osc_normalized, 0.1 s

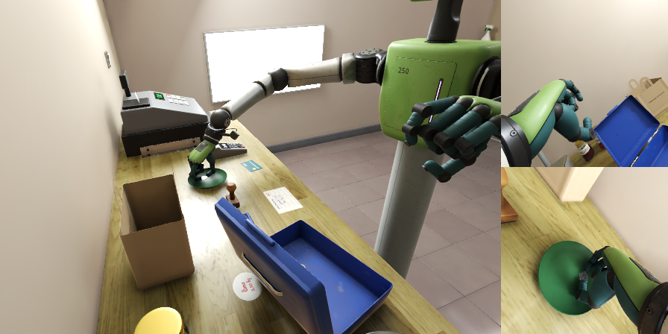R 686 -368 0, 3 0 -100, 98 19 3, 10, tips 17 29 107, 18 63 108, 6 44 69, -10 41 61, -21 40 55. L 611 300 334, 68 -35 -64, -57 30 -77, 24, tips 17 -20 106, 16 -74 108, 6 -44 74, -10 -40 66, -22 -39 60. Camera 959 479 513, -43 -77 -48, -86 51 -5

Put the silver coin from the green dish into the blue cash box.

[0.001, 0.001, 0.022, 0.000, 0.000, 0.000, 1.00, 0.000, 0.000, 0.000, 0.000, 0.000, 0.000, 0.000, 0.000, 0.000, 0.000, 0.000, 0.000, 0.000, 0.000, 0.000, 0.000, 0.000, 0.000, 0.000, 0.000, 0.000, 0.49, 0.000, 0.000, 0.000, 0.000, 0.000, 0.000, 0.000, 0.000, 0.000, 0.000, 0.000, 0.000, 0.000, 0.000, 0.000]
